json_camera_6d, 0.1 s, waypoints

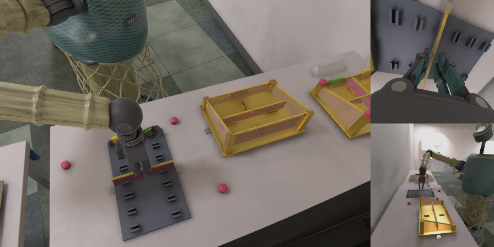R -133 134 722, 5 66 75, 30 71 -64, 19. Base. Camera 736, -1 -58 -82
{"arm": {"position": [-0.133, 0.134, 0.722], "rotation": [0.952, -0.257, 0.167, 0.304, 0.709, -0.637], "gripper": 0.019}, "base": [0.000, 0.000, 0.000]}

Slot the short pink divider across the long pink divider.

{"arm": {"position": [-0.132, 0.145, 0.735], "rotation": [0.949, -0.264, 0.171, 0.311, 0.709, -0.633], "gripper": 0.019}, "base": [0.000, 0.000, 0.000]}
